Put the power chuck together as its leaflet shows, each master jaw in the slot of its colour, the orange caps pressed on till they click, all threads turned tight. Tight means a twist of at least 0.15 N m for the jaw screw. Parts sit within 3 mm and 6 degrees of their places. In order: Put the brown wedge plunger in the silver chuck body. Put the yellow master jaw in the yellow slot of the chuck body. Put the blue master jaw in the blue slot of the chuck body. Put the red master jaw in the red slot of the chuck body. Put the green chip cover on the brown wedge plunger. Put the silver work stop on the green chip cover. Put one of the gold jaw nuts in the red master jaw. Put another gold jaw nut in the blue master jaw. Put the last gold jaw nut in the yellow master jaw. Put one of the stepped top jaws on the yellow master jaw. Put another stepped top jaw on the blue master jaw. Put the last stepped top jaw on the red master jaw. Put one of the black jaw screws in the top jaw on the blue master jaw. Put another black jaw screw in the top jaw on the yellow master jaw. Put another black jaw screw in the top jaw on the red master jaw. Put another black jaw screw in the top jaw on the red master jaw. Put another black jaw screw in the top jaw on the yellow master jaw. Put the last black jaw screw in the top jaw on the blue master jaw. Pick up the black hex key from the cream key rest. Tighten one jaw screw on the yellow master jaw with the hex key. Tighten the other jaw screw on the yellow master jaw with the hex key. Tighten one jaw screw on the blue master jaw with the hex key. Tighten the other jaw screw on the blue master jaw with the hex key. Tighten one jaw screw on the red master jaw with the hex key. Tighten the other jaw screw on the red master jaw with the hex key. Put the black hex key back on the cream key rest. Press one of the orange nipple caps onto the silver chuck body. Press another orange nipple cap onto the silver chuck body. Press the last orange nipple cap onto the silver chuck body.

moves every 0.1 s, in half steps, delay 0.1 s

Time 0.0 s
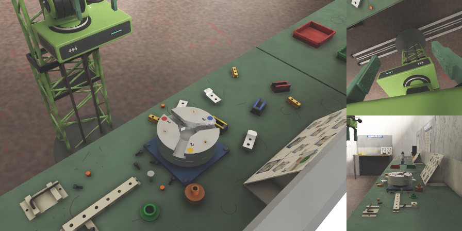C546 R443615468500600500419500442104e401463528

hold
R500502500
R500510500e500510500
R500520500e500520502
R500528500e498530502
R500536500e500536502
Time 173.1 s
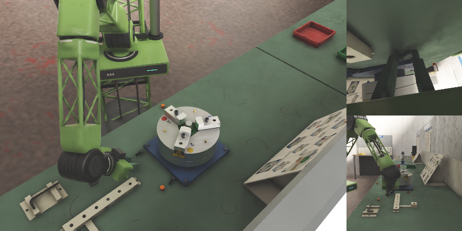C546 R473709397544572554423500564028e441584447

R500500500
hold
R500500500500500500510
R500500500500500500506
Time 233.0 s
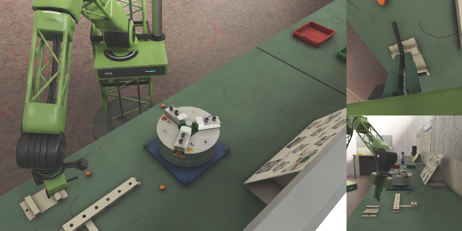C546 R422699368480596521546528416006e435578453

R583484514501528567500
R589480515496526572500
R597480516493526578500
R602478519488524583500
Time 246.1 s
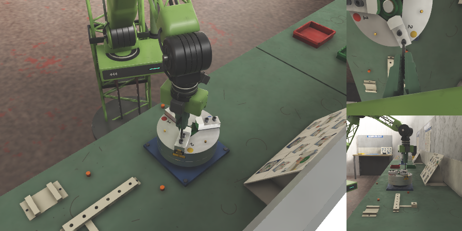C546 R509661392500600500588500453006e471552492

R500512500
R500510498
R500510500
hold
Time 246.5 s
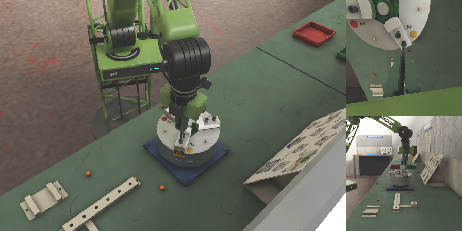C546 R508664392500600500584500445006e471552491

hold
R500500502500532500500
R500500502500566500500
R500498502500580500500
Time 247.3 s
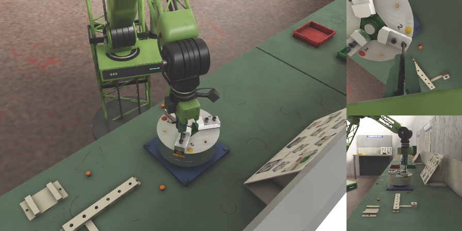C546 R508665393500600499529499404006e471552491

R502500502500580500500
R499500504500580500500
R501500504500582500500
R502500502502582500500
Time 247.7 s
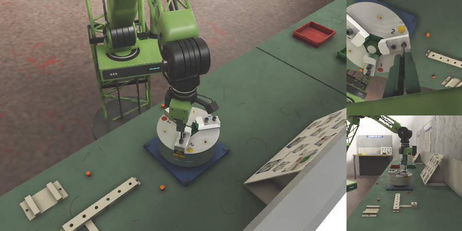C546 R508665393500600500470499405006e471552491

R502500502502580498500
R502500502500580498500
R502498502500582500500
R504500503500582500500
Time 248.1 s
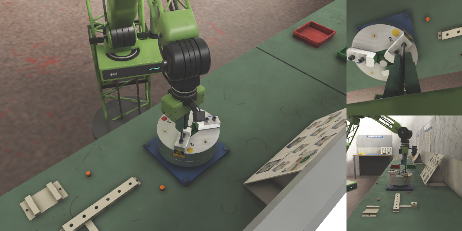C546 R509665394500600500421500439006e471552491

R504500501502582500500
R502498502500582500500
R502500500500580500500
R502498500500560498500
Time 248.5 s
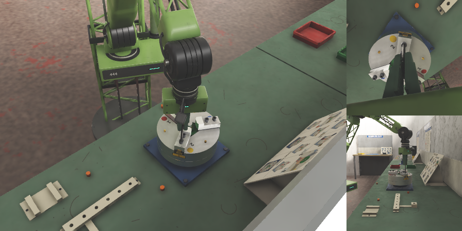C546 R509665394499600500400499495006e472552491

R502500500502528498500
hold
R500500500500500500500
hold
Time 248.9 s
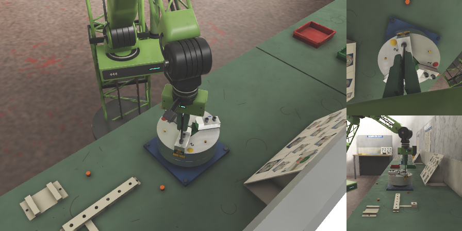C546 R509665394500600500403500522006e472552491

R500500500500522500500
R502500500500554500500
R502500500500576500500
R502500498500582500500
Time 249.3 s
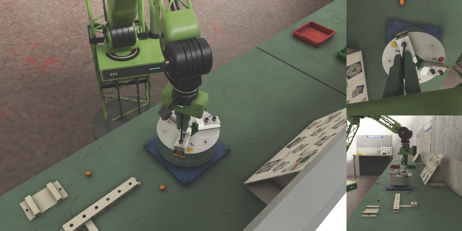C546 R509665394500600500412500547006e472552491

R500500498500582500500
R500500498500582500500
R500500498500582498500
R502500498500582500500
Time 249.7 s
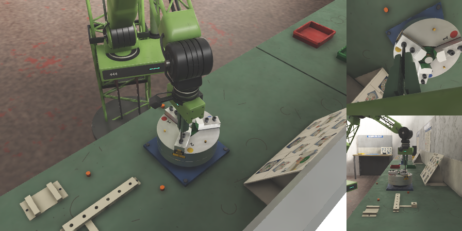C546 R510665393500600500455500589006e472552491

R500500498500584500500
R500500498500584500500
R498500498500582500500
R500500498500582500500
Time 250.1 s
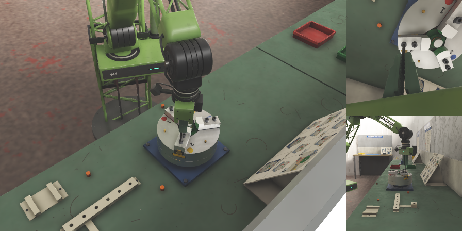C546 R510665393500600500515500599006e472552491

R500500498500582500500
R498500498500582500500
R498500498500582500500
R498498500500570500500
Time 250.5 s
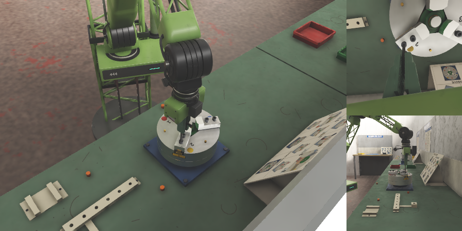C546 R509665392500600500569500572006e472553490

R500494500500534500500
R500490500500500500500
R500486500
R500488500500488500500
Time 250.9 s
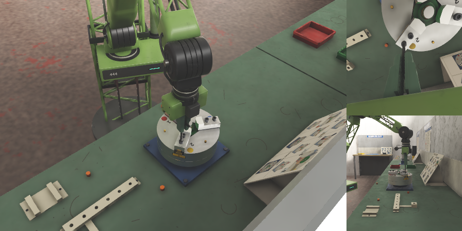C546 R509663392500600500582500557006e472552491

R502494500500460500500
R502498502500432500500
R502500502500420500500
R502500502500418500500
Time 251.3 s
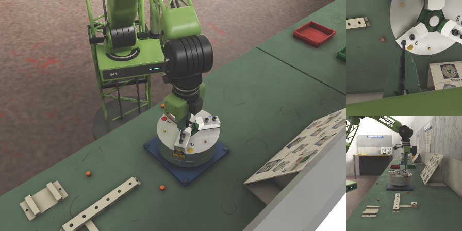C546 R510662393500600500558500582006e472552491

R502500502500418500500
R500500502500420500500
R500498502500420500500
R500500502500418500500
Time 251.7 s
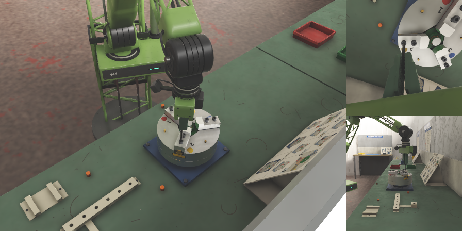C546 R510662393500600500501500600006e472552492

R500500502500418500500
R500500502500420500500
R500498502500420500500
R498498502500418500500
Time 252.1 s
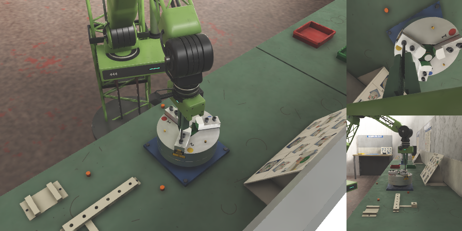C546 R510662394500600500444500583006e472552492

R498500502500418500500
R498502502500420500500
R498500502500420500500
R498498500500418500500
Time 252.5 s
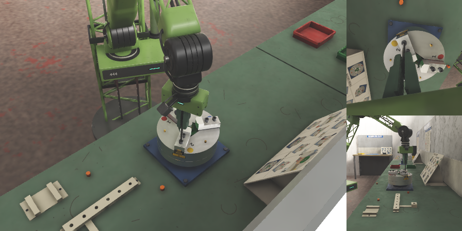C546 R509662394500600500407500536006e471551492

R498500500502418500500
R498500500502418500500
R498500500500418500500
R498500500498420500500
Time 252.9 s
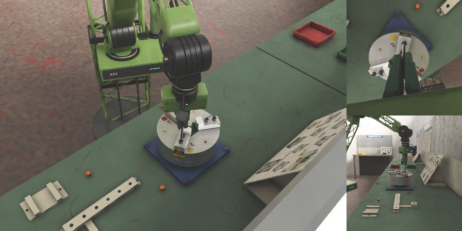C546 R509662394500600501403500476006e471551492

R498500500500420500500
R498500500500418500500
R498500498500418500500
R498500498500418500500
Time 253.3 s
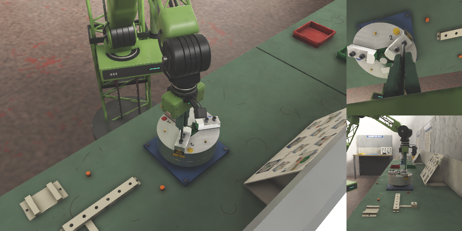C546 R508662394500600500434500425006e471551492

R498500498500418500500
R500500498500420500500
R500498498500420500500
R500500498500418500500
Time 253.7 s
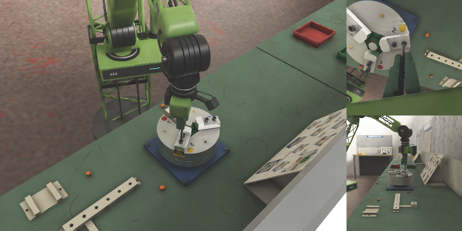C546 R508662393500600500488500401006e471551492

R498500498498418500500
R500500498498420500500
R502500498500420500500
R502500498500418500500
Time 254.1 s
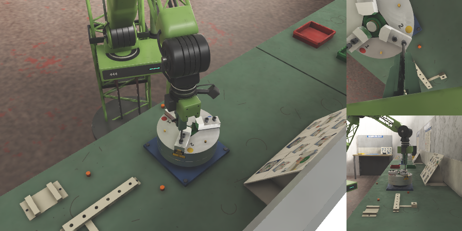C546 R508662393500600500547500412006e471551492

R500500498500418500500
R500500498500420500500
R502504498500442500500
R502510500
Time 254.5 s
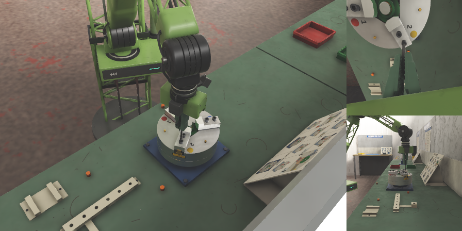C546 R508662392500600500588500453006e471552491

R500512500
R500512500500500500500
hold
R500510500
hold
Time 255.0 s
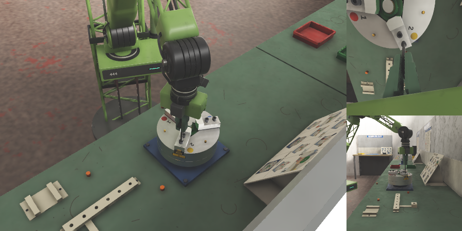C546 R509664393500600500591500458006e471552491

hold
R500506500
R500502500
R498502498
hold
R498502498
R498500498
R498504500
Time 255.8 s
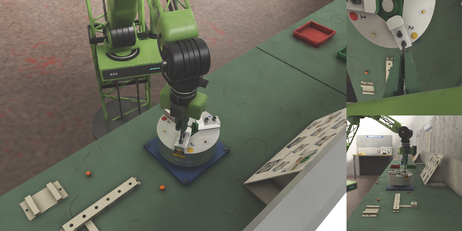C546 R508664392500600500591500458006e471552491

R500508500
hold
hold
hold
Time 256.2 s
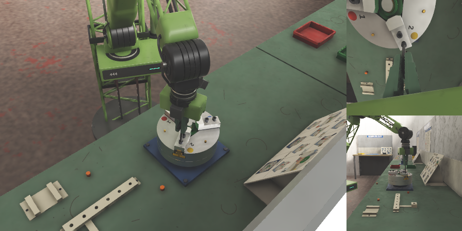C546 R508665392500600500590500457006e471553490

R500500502500532500500
R500500502500566500500
R499498504500580500500
R498498502500580500500
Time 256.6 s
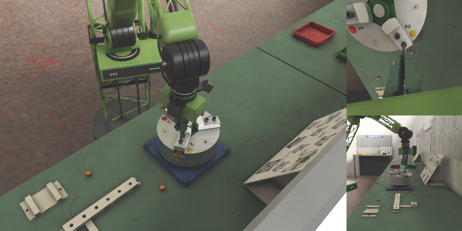C546 R508665392500600500573500432006e471552490

R498500502500580500500
R500500502500582500500
R499500504500582500500
R499500504500580500500
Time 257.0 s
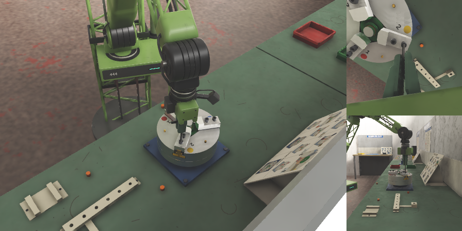C546 R508665393500600499521500402006e471552491

R500500502502580500500
R502500502502582500500
R502500502500582500500
R502500502500580500500
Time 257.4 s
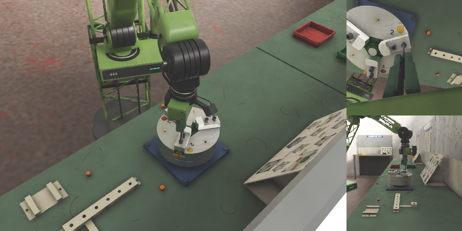C546 R508665393500600500462500408006e471552491

R502500502500580500500
R502500502500580500500
R502500502500582500500
R502500500500582498500
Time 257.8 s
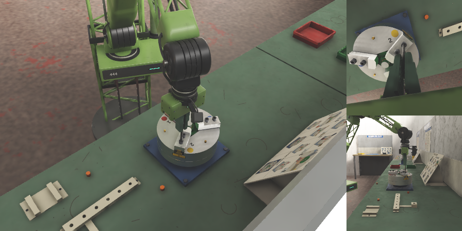C546 R508665394499600500416500445006e471552491

R504500501500580498500
R504500501500580500500
R504500501500580500500
R502500500500582500500
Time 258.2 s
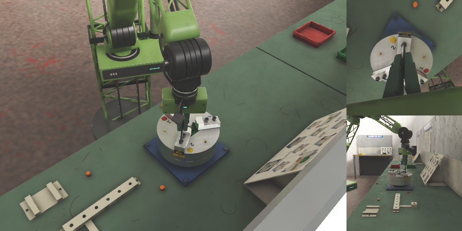C546 R509665394500600500400500502006e472552491

R502500500500582500500
R502500498500580500500
R502500498500580498500
R502500498500582498500
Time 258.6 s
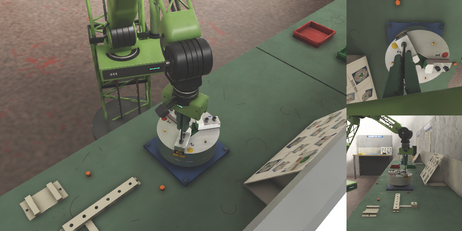C546 R510665394500600500419500558006e472552491

R500500498500582500500
R500500498500580500500
R500500498500580500500
R500500498500580500500
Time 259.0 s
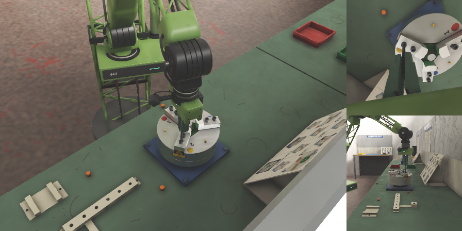C546 R510665393500600500467500594006e472552491

R500500498500582500500
R500500498500582500500
R500500498500580500500
R500500498500580500500
